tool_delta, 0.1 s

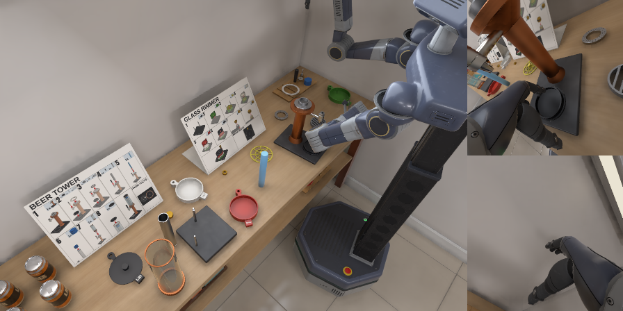R 275 593 1411, -14 88 46, -69 -42 60, 96, tips 15 -12 123, 21 106 124, 4 106 125, -13 107 122, -28 104 102. L 433 1134 1070, 0 100 0, 100 0 0, 96, tips 15 13 123, 24 -105 125, 7 -106 125, -10 -41 66, -22 -39 59. Base. Camera 1196, 0 76 65, 100 0 0

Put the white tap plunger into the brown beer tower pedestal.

R486496544509497506500 L500500500t500501500i500498499r500500500l500500500 B500500500
